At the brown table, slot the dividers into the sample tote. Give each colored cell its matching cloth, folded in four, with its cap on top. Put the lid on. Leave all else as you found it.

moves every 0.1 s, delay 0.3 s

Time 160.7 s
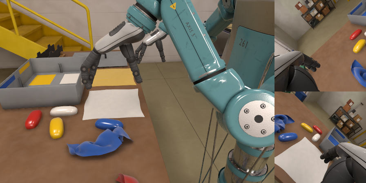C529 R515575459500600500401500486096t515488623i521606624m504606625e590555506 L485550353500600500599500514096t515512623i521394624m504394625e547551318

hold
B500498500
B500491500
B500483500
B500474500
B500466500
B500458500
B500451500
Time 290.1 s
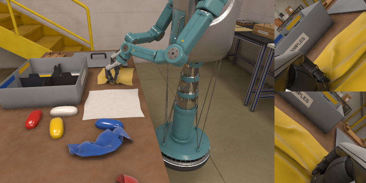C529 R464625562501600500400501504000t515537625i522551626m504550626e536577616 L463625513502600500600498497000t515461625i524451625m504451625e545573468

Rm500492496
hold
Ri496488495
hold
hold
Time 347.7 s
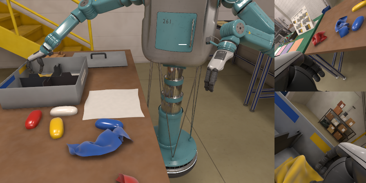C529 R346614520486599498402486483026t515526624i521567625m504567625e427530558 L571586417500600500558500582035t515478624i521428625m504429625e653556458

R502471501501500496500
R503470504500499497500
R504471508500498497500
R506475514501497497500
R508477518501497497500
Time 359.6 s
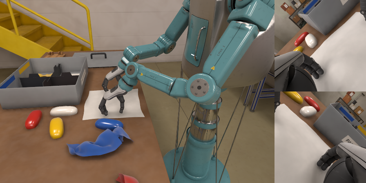C529 R468625479501600500400501491051t515514624i521580625m504580625e542576534 L472625430501600500600499509052t515487624i521420625m504420625e552574385

Rm500501501
R501503501m500502501
Ri501502500
hold
Li499500500
Ri500501501
Rm500502501
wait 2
Rt500505500i500495499m500495500 L500502499t500495500i500505500m500505500
hold
Ri500495500m500495500 Lt500495500i501505500m500505500
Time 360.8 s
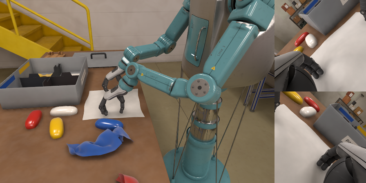C529 R468625479501600500400501491052t515514624i521581626m504580625e543576534 L472625430501600500600499509052t515487624i521420625m504420625e552574385

Rt500504500i500495500m500495500 Lt500496500i500505500m500505500
Ri500495500m500495500 Lt500496500i500505500m500505500
Rt500503500i500495500m500495500 Lt500496500i500505500m500505500
Rt500503500i500495500m500495500 Lt500496500i500504500m500505500
Rt500503500i500495500m500496500 Lt500496500i500504500m500504500
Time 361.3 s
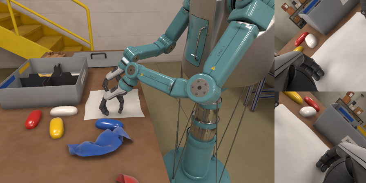C529 R467625479501600500400501491040t515519624i521575625m504574625e542576534 L472625430501600500600499509040t515481624i521426625m504426625e552574385

Rt500503500i500495500m500495500 Lt500495500i500504500m500505500
Rt500504500i500495500m500495500 Lt500495500i500504500m500505500
Ri500495500m500495500 Lt500495500i500504500m500505500
Rt500504500i500494500m500495500 Lt500495500i500504500m500505500
Rt500504500i500494500m500495500 L501503500t500495500i500504500m500505500
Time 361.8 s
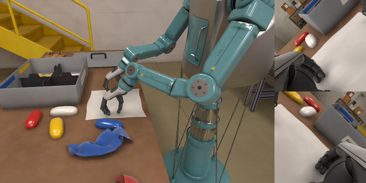C529 R467625479501600500400501491030t515523624i521569625m504567625e542576534 L472625430501600500600499509027t515475625i521431625m504433625e552574385

Rt500504500i500494500m500495500 Lt500495500i500504500m500505500
Rt500504500i500494500m500495500 Lt500495500i500504500m500505500
Rt500504500i500494500m500495500 Lt500495500i500504500m500505500
Rt499504500i500494500m500495500 Lt500494500i500504500m500505500
Rt499504500i500494500m500495500 Lt500494499i500504500m500505500
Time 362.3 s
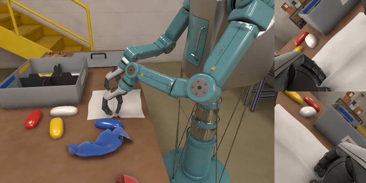C529 R467625479501600500400501491016t516529624i521561626m504559625e542576534 L472625430501600500600499509014t515468625i521437625m504441625e552574385

R501504500t500504500i500493499m500495500 Lt500493499i500505500m500505500
Rt500504500i500493499m500495500 L499502499t500494499i500505500m500505500
Rt500505500i500494499m500495500 L500502499t500495500i500504500m500505500
Rt500505500i500495499m500496500 Lt500494500i500505500m500505500
Rt500502499i499498499m500499499 Lt500497500i500506500m500501500
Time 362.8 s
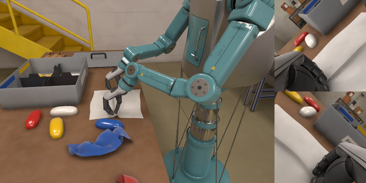C529 R467625479501600500400501491002t515534624i521552625m504551625e542576534 L472625430501600500600499509000t515462625i521444625m504448625e552574385

Rt501510497i499493498m500496498 Lt500498499i500507499
Rt502517494i498489496m500494497 Lt500493497i500504498m501504498
Rt502522493i498487495m501493497 Lt501485495i499507497m501507497
Rt502520493m501494497 Lt502478492i499511495m501509496
Lt502476492i499513495
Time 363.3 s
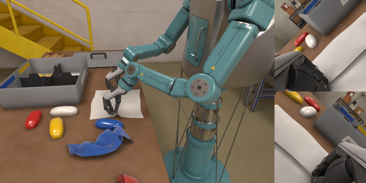C529 R467625479501600500400501491000t515536624i521549625m504548625e542576534 L472625430501600500600499509000t515463626i521449626m504450626e552574385

hold
Lt501478491
hold
L500503499i496514494m500507496
L500502499
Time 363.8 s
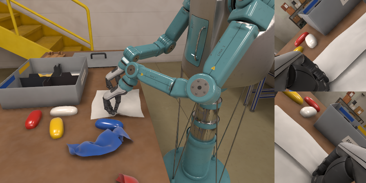C529 R468625479501600500400501491000t514537624i519548625m505547625e542576534 L472625430501600500600499509000t517459625i523448626m504452626e552574385

hold
Lt502479492
hold
L500503499
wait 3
R500503502 L501502499
R500502502 L501501499
R500500502 L500499499
R501499502 L500498499
R500497501 L500496499
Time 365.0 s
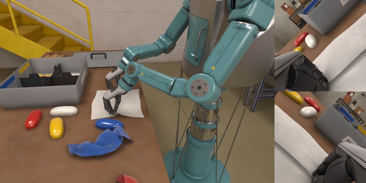C529 R468625479501600500400501491000t514537624i519548625m505547625e542576534 L472625431501600500600499509000t515459625i520447626m503453625e552574385

R500495501 L500494499
R500492500 L500492499
R500491501 L500491499
R499489501 L500490499
R499489501 L499489500
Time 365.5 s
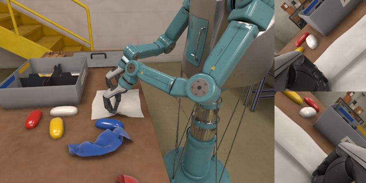C529 R468624479502600500400502491000t514537624i519548625m505547625e542576534 L472623430502600500600498509000t515459625i520447626m503453625e552573384

R500489500 L500489499
R500488500 L500488499
R500489501 L500489499
R500490501 L500490500
R500493501 L500493500
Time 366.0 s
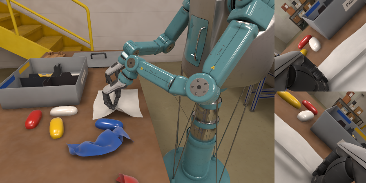C529 R468618479502600500400502491000t514537624i519548625m505547625e541575535 L472617430502600500600498509000t515458625i520447626m503453625e551573383

R500495500 L500495499
L499497500
R500499500
hold
hold
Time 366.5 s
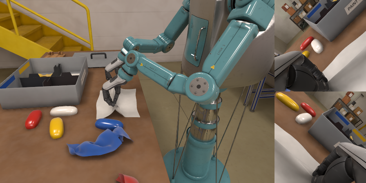C529 R468614479502600500400502491000t514537624i519548625m505546625e540574535 L472613430502600500600498509000t516458625i520447626m503453625e550572383

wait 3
R499498500 L500498500
R499496500 L499496500
R498493500 L498494500
R497492501 L497492500
R497489501 L497489500
R497487501 L496487500
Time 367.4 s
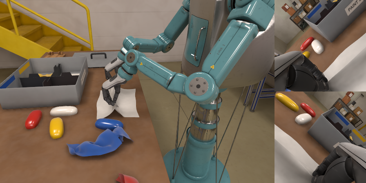C529 R468613479502600500400502491000t514537625i519548625m505547625e540574535 L472612430502600500600498509000t516458625i520447626m503453625e550572383

R495484501500500501500 L495485500500500501500
R494483501 L494483501
R494482501 L494482501
R494482501 L494482501
R493483501 L493483500
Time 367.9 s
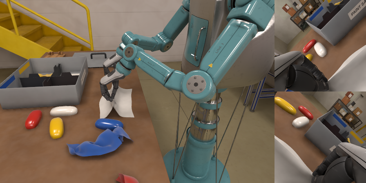C529 R466607479501600500400501491000t514537625i519548625m505547625e538573535 L470606430501600500600499509000t516458625i520447626m503453625e547570383

R492484501500500501500 L492485500e490492499
R490486501 L489487500
R487487501 L487489500500500501500
R485489502 L485489501
R484490502 L484490501
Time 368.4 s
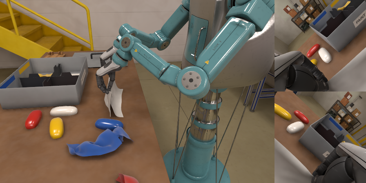C529 R462598480500600500400500491000t514537625i519548625m505547625e534570534 L467597431501600500600499509000t516458625i520447626m503453625e542567384

R484491501 L484491501
R483492501 L484492500
R484492501 L485493500
R487493501 L486493500
R489494501 L489494501
